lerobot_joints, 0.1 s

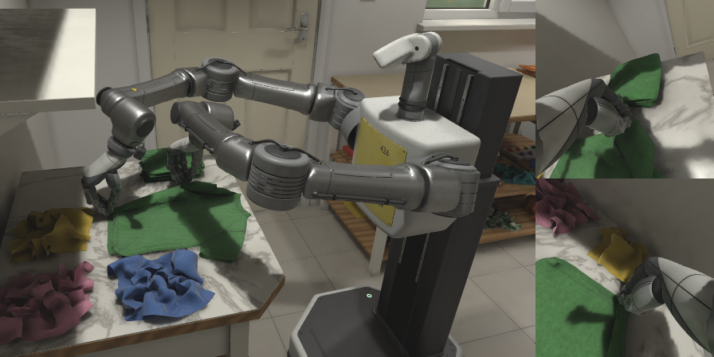R joints 95 43 -82 61 -96 68 -139, 776 -113 827, -15 0 -99, 99 -1 -15, 0, tips 19 52 131, 19 61 136, 6 55 133, -11 53 131. L joints 99 22 -76 80 -97 56 -149, 569 -213 832, 0 -1 -100, -61 79 -1, 0, tips 19 -50 132, 25 -62 136, 6 -59 135, -11 -58 131. Torso joints 475. Base. Camera 742 901 1457, -30 -82 -49, -95 31 5
{"right_j1.pos": 94.8, "right_j2.pos": 42.7, "right_j3.pos": -82.1, "right_j4.pos": 61.2, "right_j5.pos": -95.7, "right_j6.pos": 68.0, "right_j7.pos": -138.7, "right_grip.pos": 0, "right_thumb_x.pos": 19.1, "right_thumb_y.pos": 52.4, "right_thumb_z.pos": 131.0, "right_index_x.pos": 19.5, "right_index_y.pos": 61.0, "right_index_z.pos": 136.2, "right_middle_x.pos": 5.6, "right_middle_y.pos": 54.7, "right_middle_z.pos": 132.7, "right_ring_x.pos": -11.1, "right_ring_y.pos": 52.8, "right_ring_z.pos": 131.4, "left_j1.pos": 99.3, "left_j2.pos": 22.2, "left_j3.pos": -75.7, "left_j4.pos": 79.9, "left_j5.pos": -97.5, "left_j6.pos": 56.1, "left_j7.pos": -149.1, "left_grip.pos": 0, "left_thumb_x.pos": 18.7, "left_thumb_y.pos": -50.2, "left_thumb_z.pos": 131.7, "left_index_x.pos": 25.0, "left_index_y.pos": -61.8, "left_index_z.pos": 136.1, "left_middle_x.pos": 6.0, "left_middle_y.pos": -59.2, "left_middle_z.pos": 135.2, "left_ring_x.pos": -11.4, "left_ring_y.pos": -57.7, "left_ring_z.pos": 131.5, "t1.pos": 475.4, "forward.pos": 0.0, "left.pos": 0.0, "turn_left.pos": 0.0}

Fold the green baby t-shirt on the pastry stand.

{"right_j1.pos": 94.8, "right_j2.pos": 42.7, "right_j3.pos": -82.1, "right_j4.pos": 61.2, "right_j5.pos": -95.7, "right_j6.pos": 68.0, "right_j7.pos": -138.7, "right_grip.pos": 0, "right_thumb_x.pos": 20.9, "right_thumb_y.pos": 72.8, "right_thumb_z.pos": 119.9, "right_index_x.pos": 21.3, "right_index_y.pos": 39.1, "right_index_z.pos": 127.0, "right_middle_x.pos": 5.7, "right_middle_y.pos": 50.7, "right_middle_z.pos": 130.5, "right_ring_x.pos": -11.1, "right_ring_y.pos": 52.8, "right_ring_z.pos": 131.4, "left_j1.pos": 99.3, "left_j2.pos": 22.2, "left_j3.pos": -75.7, "left_j4.pos": 79.9, "left_j5.pos": -97.5, "left_j6.pos": 56.1, "left_j7.pos": -149.1, "left_grip.pos": 9, "left_thumb_x.pos": 16.0, "left_thumb_y.pos": -36.0, "left_thumb_z.pos": 134.5, "left_index_x.pos": 24.7, "left_index_y.pos": -61.8, "left_index_z.pos": 135.7, "left_middle_x.pos": 6.9, "left_middle_y.pos": -62.1, "left_middle_z.pos": 135.1, "left_ring_x.pos": -11.4, "left_ring_y.pos": -63.5, "left_ring_z.pos": 131.5, "t1.pos": 475.4, "forward.pos": 0.0, "left.pos": 0.1, "turn_left.pos": 0.0}
